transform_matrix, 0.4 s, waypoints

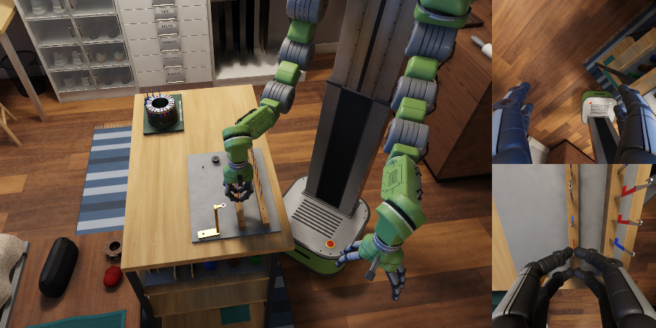R 569 -116 923, 0 1 -100, -69 73 1, 0, tips 18 -8 147, 18 8 147, -18 6 147, -18 -7 147. L 655 347 1038, 0 0 -100, 0 -100 0, 126, tips 18 74 147, 18 -74 147, -18 -74 147, -18 74 147. Base. Camera 1185 342 1908, -55 -39 -74, -57 82 0
right matrix: -0.725 -0.689 -0.001 0.569 -0.689 0.725 0.007 -0.116 -0.004 0.006 -1.000 0.923; gripper: 0.000; thumb: 0.018 -0.008 0.147; index: 0.018 0.008 0.147; middle: -0.018 0.006 0.147; ring: -0.018 -0.007 0.147
left matrix: 1.000 0.000 0.000 0.655 0.000 -1.000 0.000 0.347 0.000 0.000 -1.000 1.038; gripper: 0.126; thumb: 0.018 0.074 0.147; index: 0.018 -0.074 0.147; middle: -0.018 -0.074 0.147; ring: -0.018 0.074 0.147
base: 0.000 0.000 0.000

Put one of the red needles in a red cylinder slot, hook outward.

right matrix: -0.725 -0.689 -0.001 0.569 -0.689 0.725 0.007 -0.116 -0.004 0.006 -1.000 0.952; thumb: 0.018 0.019 0.130; index: 0.018 -0.030 0.120; middle: -0.018 -0.031 0.120; ring: -0.018 0.028 0.121
left matrix: 1.000 0.000 0.000 0.655 0.000 -1.000 -0.001 0.347 0.000 0.001 -1.000 1.038
